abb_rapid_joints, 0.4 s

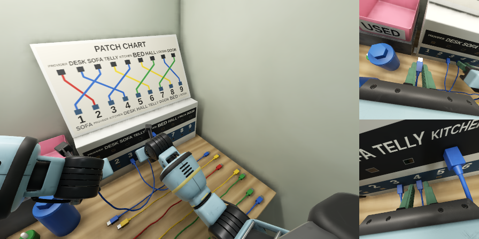R joints 50 -4 -21 83 4 -73 7, 644 -68 97, 65 19 -73, 27 -96 0, 25. L joints 129 19 -124 116 -122 75 -58, 509 113 197, 64 18 -75, 27 -96 0, 15. Torso joints 482. Base. Head -22 34. Camera 142 -33 603, 77 -31 -56, -37 -93 0
T_ROB_R: MoveAbsJ [49.7,-3.9,-21.0,82.9,4.0,-73.2,7.4], vmax, fine, tool0;
T_ROB_R: g_MoveTo 24.9;
T_ROB_L: MoveAbsJ [128.7,18.7,-124.4,116.3,-122.2,74.7,-58.2], vmax, fine, tool0;
T_ROB_L: g_MoveTo 15.0;
Set_torso [481.7];
Set_base [0.0,0.0,0.0];
Set_head [-21.8,33.9];

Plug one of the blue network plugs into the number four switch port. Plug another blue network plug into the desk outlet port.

T_ROB_R: MoveAbsJ [48.8,-1.7,-20.7,99.5,4.9,-87.9,9.2], vmax, fine, tool0;
T_ROB_L: MoveAbsJ [128.5,18.1,-124.2,115.5,-121.9,74.6,-58.4], vmax, fine, tool0;
T_ROB_L: g_MoveTo 0.0;
Set_base [0.2,0.1,0.0];
